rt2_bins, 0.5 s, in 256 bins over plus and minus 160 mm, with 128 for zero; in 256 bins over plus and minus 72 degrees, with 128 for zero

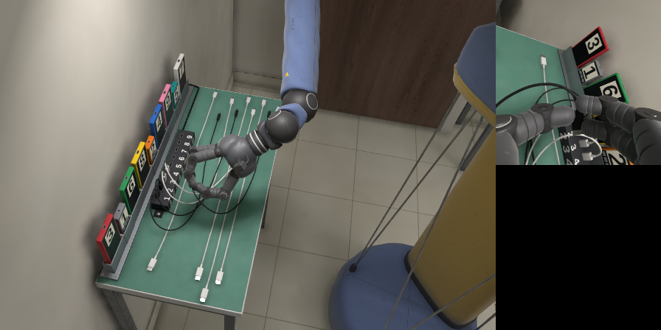R 711 -318 943, 86 -7 -50, 35 -63 69, 4, tips 0 -16 159, 15 6 160, -15 15 160. Base. Camera 896 324 1889, -28 -54 -79, -91 41 4

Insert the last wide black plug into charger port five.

0 116 62 118 182 115 86 255 128 128 128 128 128 128 128 128 128 128 128 128
